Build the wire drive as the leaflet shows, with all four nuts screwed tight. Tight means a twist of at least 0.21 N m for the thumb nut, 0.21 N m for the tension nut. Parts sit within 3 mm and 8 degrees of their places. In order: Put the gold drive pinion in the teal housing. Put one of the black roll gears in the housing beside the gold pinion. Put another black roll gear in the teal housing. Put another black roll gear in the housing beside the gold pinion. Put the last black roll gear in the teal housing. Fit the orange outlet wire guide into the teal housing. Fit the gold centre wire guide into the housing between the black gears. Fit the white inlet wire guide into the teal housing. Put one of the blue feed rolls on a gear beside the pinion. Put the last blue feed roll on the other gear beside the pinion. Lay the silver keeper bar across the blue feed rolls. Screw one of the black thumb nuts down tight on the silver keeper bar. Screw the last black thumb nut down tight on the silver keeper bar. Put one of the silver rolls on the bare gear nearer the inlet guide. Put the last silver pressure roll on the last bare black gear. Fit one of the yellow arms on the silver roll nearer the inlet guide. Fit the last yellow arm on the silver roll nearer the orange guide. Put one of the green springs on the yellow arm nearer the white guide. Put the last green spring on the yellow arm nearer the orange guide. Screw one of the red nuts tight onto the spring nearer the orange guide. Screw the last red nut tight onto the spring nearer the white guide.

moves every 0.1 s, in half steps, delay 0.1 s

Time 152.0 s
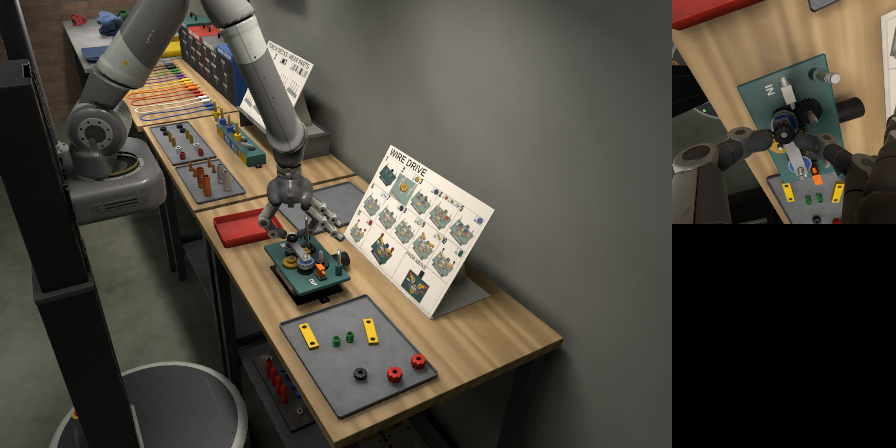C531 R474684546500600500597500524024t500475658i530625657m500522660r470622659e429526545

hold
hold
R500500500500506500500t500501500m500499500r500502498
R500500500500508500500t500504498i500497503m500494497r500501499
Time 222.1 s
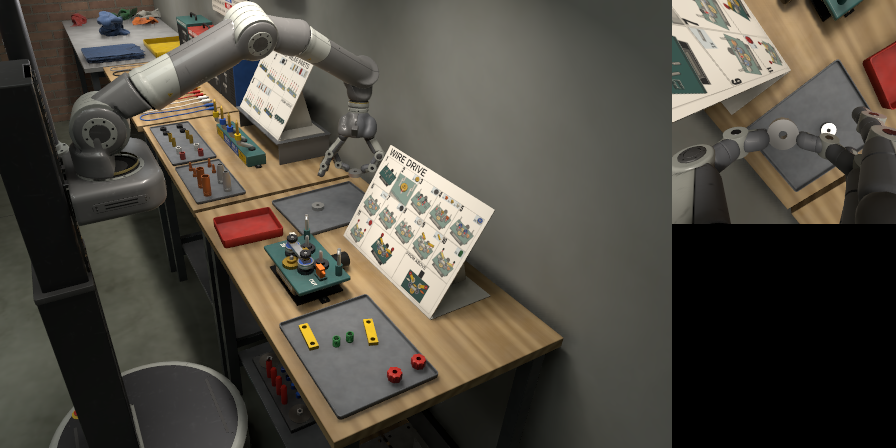C531 R514670615496598481402500520031t500471658i530595676m500525660r470595676e452559567

R424492399500542504500
R429510393500542504500
R437516388498542504500
R445516384498542502500
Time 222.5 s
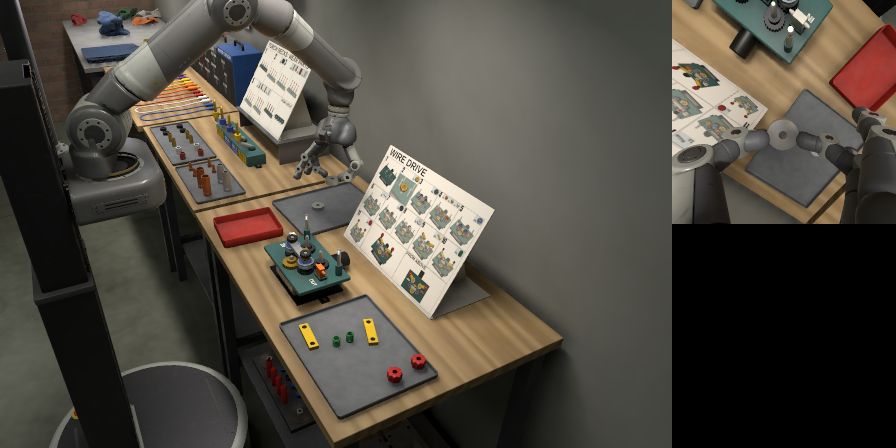C531 R496668591490598484415499552031t500471658i530595676m500525660r470595676e443539549

R454516381500542502500
R460518379500540502500
R470524382500538502500
R479532394500532502500
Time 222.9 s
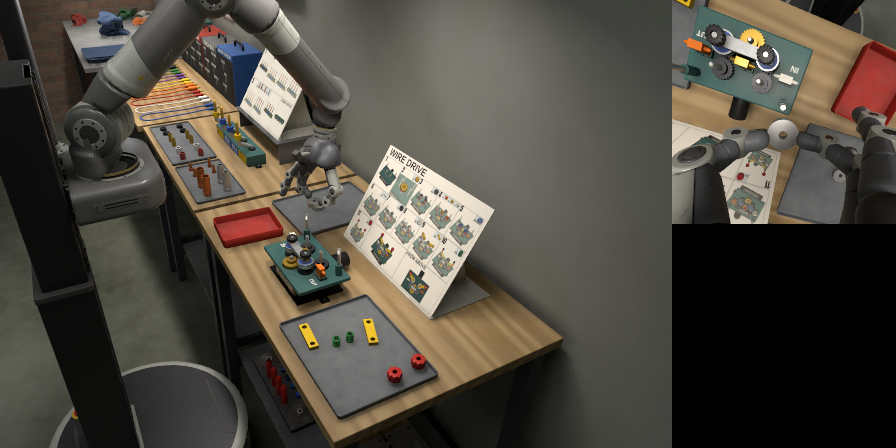C531 R487672568485598487432499573031t500471658i530595676m500525660r470595676e438534539

R487540429500522502500
R494542464500512502500
R499526488
R500506498
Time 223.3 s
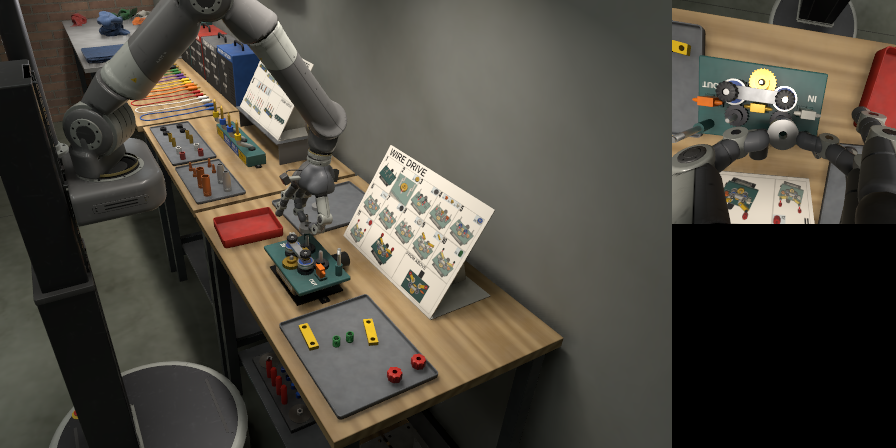C531 R484681551482598491447498585031t500471658i530595676m500525660r470595676e440536531

hold
hold
R500504502
R500508502
